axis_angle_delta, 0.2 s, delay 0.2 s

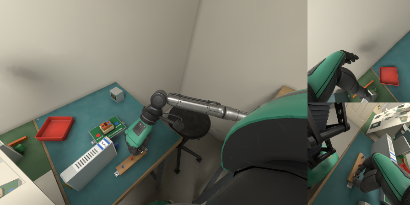R 312 -132 31, -1 -1 -100, -20 98 -1, 2, tips 16 33 123, 16 58 124, 7 43 73, -10 41 65, -21 39 58. L 560 172 334, 0 0 -100, -100 0 0, 96, tips 15 12 123, 21 -106 124, 4 -106 125, -13 -107 122, -28 -104 102. Base. Camera 95 -43 526, 59 -38 -71, -52 -85 3

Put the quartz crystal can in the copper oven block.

right gripper: 0.6; thumb: 0.0 0.0 0.1; index: 0.0 0.3 0.1; middle: 0.0 0.0 0.2; ring: 0.0 -0.1 0.1; little: 0.0 0.1 0.1
base: 0.0 0.0 0.0
